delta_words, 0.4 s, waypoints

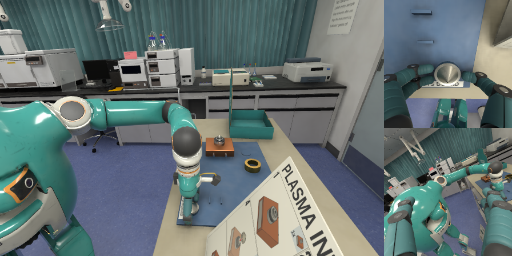R -300 108 84, 3 9 100, 92 39 -7, 126, tips 0 -75 146, 12 74 147, -12 74 147. L -26 448 361, -1 100 -1, -13 -1 -99, 48, tips 0 32 131, 12 -32 131, -12 -32 132. Base. Camera 1327, -2 44 90, 100 5 0

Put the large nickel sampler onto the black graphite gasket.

R right 1 down 1 tipaway 0 L down 2 near 1 tipaway 0 close 10t500497499i500508499m500507499 B500500500
